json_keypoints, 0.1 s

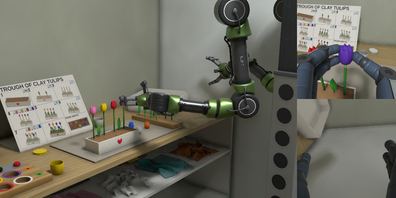R 572 -254 242, 99 -7 -12, 12 0 99, 126, tips 0 -75 146, 12 74 147, -12 74 147. L 493 427 194, 95 30 -12, 30 -95 -6, 18, tips 0 17 145, 12 -19 146, -12 -17 147. Base. Camera -872 1472 611, 73 -64 -23, -66 -75 0
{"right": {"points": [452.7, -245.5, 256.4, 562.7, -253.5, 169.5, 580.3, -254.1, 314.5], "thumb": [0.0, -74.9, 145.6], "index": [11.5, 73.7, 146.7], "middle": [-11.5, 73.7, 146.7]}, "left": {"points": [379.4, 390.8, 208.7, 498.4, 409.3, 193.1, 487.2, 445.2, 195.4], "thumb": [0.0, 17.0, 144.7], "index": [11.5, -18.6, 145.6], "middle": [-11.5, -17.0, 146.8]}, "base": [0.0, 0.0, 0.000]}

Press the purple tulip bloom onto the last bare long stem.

{"right": {"points": [453.1, -245.3, 256.7, 563.2, -253.2, 169.7, 580.7, -253.9, 314.8], "thumb": [0.0, -74.8, 145.6], "index": [11.5, 73.6, 146.8], "middle": [-11.5, 73.6, 146.8]}, "left": {"points": [378.5, 389.5, 217.0, 495.5, 414.4, 202.2, 488.7, 436.1, 202.4], "thumb": [0.0, -10.0, 130.7], "index": [11.5, 4.4, 135.6], "middle": [-11.5, 10.0, 133.8]}, "base": [-0.1, 0.2, 0.000]}
